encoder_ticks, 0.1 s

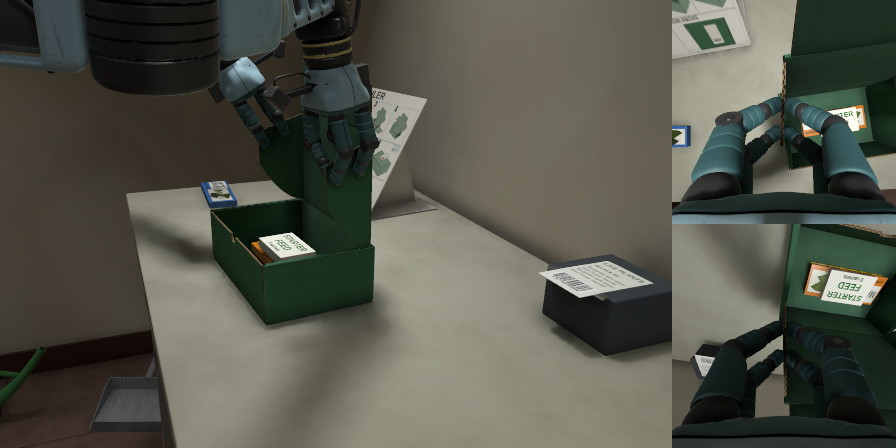R joints 83 40 -79 89 78 -89 -52, 564 -181 199, 18 2 -98, -16 99 0, 0, tips 19 -6 131, 19 7 130, -19 7 131, -19 -6 131. L joints 99 31 -103 102 -112 67 -22, 560 64 199, 49 -8 -87, -16 -99 0, 0, tips 19 6 130, 19 -8 130, -19 -8 131, -19 5 130. Torso joints 697. Base. Camera 213 -859 391, 42 84 -33, 90 -45 1
2995,2502,1155,3055,2934,1036,1458,0,19,-6,131,19,7,130,-19,7,131,-19,-6,131,3174,2401,879,3209,771,2815,1801,0,19,6,130,19,-8,130,-19,-8,131,-19,5,130,697,0,0,2048

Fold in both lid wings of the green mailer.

2982,2506,1152,3126,2874,1041,1689,0,19,10,122,19,-14,118,-19,-17,118,-19,18,116,3170,2329,867,3218,689,2908,2056,0,19,-9,123,19,13,119,-19,15,117,-19,-14,118,697,0,0,2048
